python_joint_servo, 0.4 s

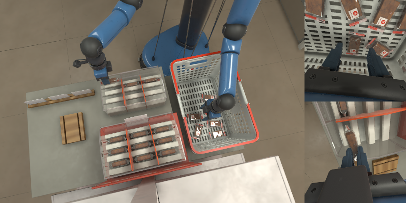R joints -4 28 83 6 -103 -125, 621 -155 309, 14 12 -98, 75 64 18, 13. L joints 22 10 71 12 -78 -79, 482 330 92, 12 -17 -98, 82 57 0, 56. Torso joints 666. Base. Camera 828 198 1210, -23 -13 -96, -48 88 0
right.servo_j([-0.065, 0.488, 1.457, 0.113, -1.796, -2.179])
right.gripper.move(0.013)
left.servo_j([0.383, 0.171, 1.235, 0.205, -1.362, -1.381])
left.gripper.move(0.056)
torso.move(0.666)
base.move(0.000, 0.000, 0.000)

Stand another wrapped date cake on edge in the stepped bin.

right.servo_j([-0.064, 0.453, 1.311, 0.111, -1.616, -2.200])
right.gripper.move(0.012)
left.servo_j([0.352, 0.252, 0.950, 0.218, -1.158, -1.404])
